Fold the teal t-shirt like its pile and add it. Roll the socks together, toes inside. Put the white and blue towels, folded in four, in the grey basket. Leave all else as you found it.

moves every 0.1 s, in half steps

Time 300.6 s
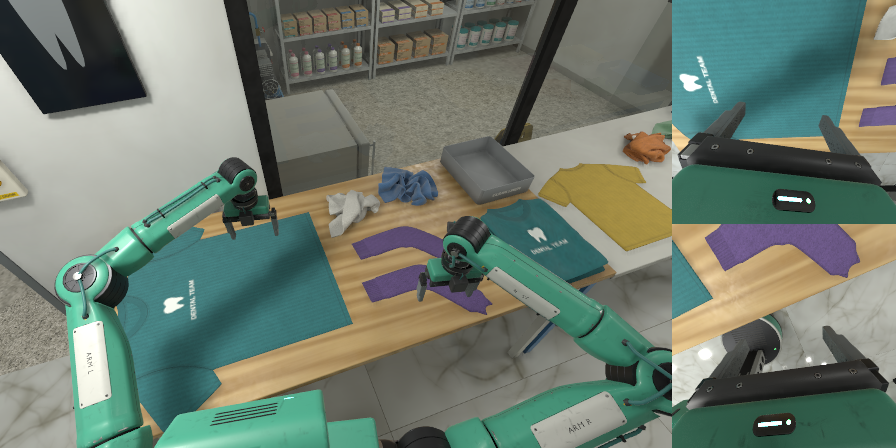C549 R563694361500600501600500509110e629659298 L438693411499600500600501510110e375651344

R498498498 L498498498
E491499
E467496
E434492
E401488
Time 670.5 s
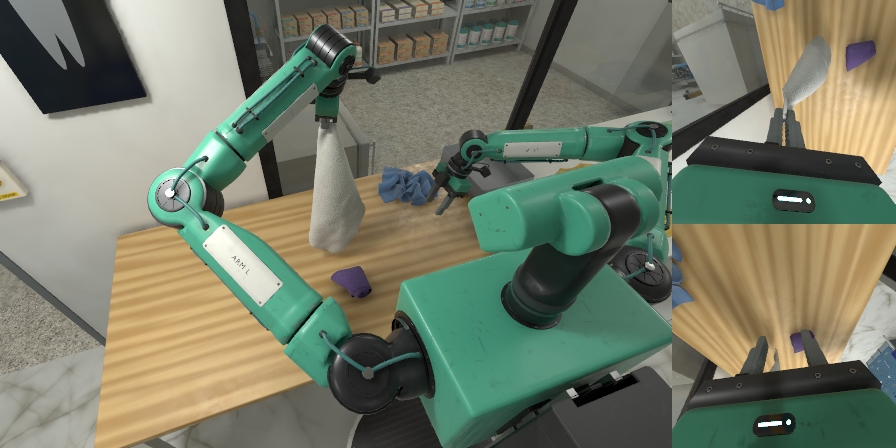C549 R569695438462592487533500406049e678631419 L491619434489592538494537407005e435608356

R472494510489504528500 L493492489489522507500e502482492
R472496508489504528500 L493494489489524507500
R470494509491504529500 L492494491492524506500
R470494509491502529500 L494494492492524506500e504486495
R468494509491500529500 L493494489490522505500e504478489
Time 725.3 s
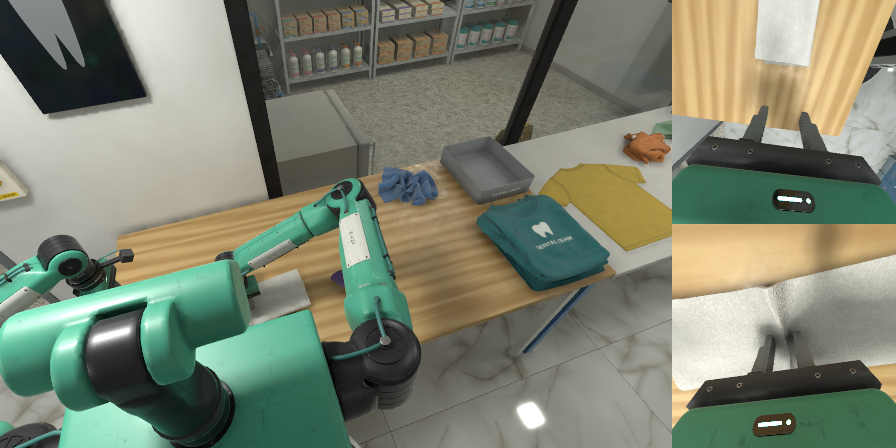C549 R425749383500600500593500538027e507653399 L364698358509600503530500405046e301657285

R504504499
hold
R503504499500500500494
hold
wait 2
R503506499500500500493
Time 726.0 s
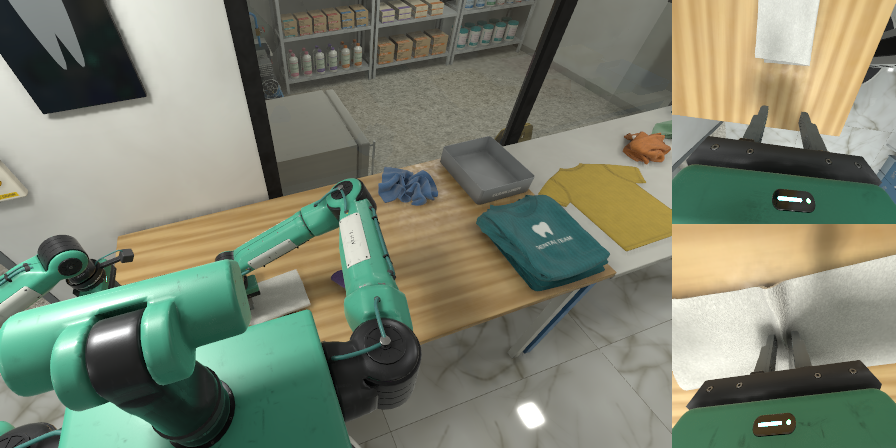C549 R425749383500600500593500538017e507653399 L364698358509600502530500405046e301657285

hold
R504504499
hold
R503504499501500498493
hold
R504506499500500500500
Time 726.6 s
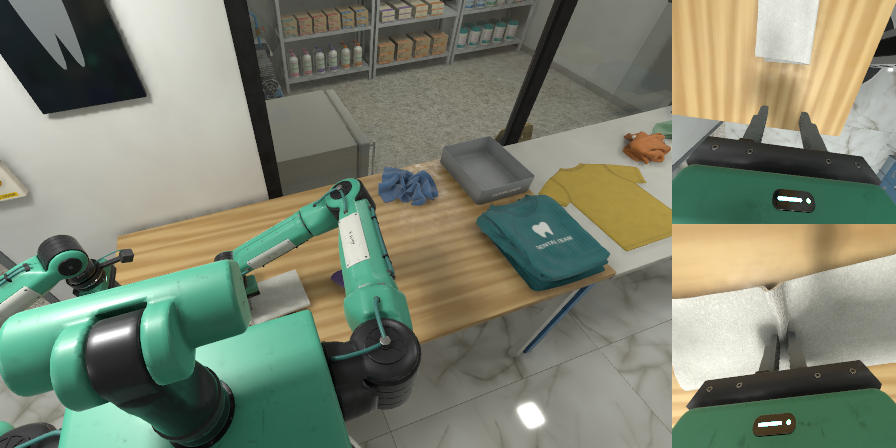C549 R425749383500600500593500538014e507653399 L364698358509600502530500405046e301657285

hold
R504504499500500500493
hold
R503506499500500500497
hold
R504504499500500500494
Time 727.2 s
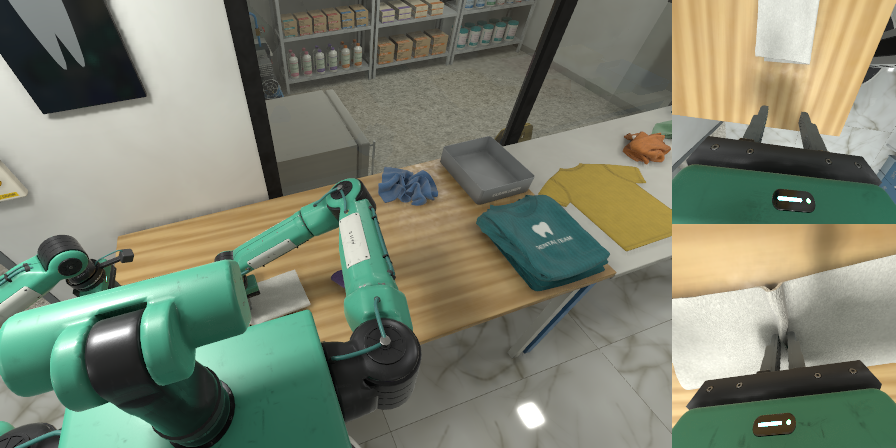C549 R425749383500600500592500538011e507653399 L364698358509600502530500405046e301657285

hold
R503506499500502500495
R503506499500502500495
R505504497500500500495
hold
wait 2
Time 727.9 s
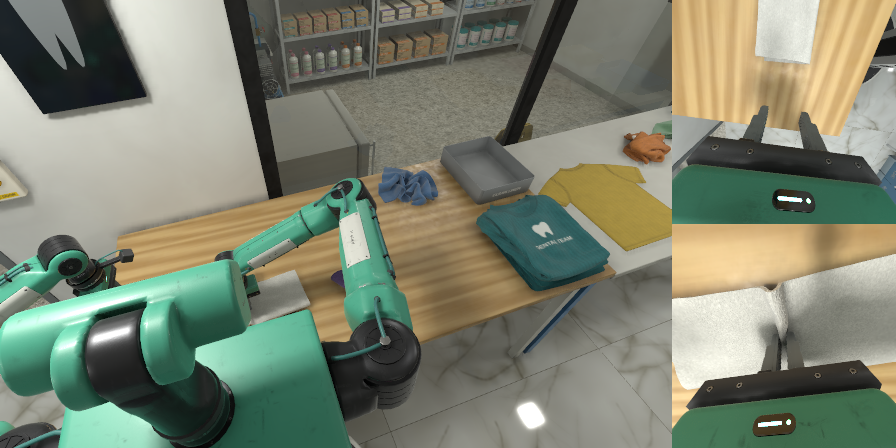C549 R425748383500600500593500538009e508653399 L364698358509600502530500405046e301657285

R503496499
R503490499
R503484499
R503474499
R503464499
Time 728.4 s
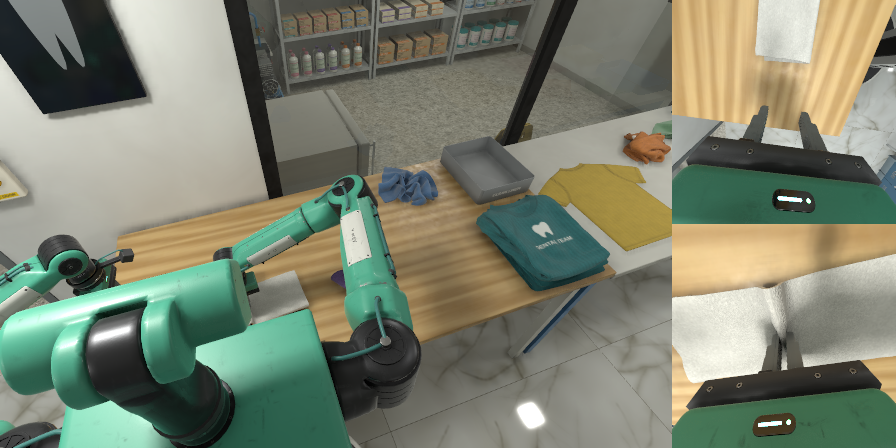C549 R425744383500600500593500538008e508650399 L364699358509600502530500405046e301657285

R503458499
R503454499
R503454499
R501456498
R501454498
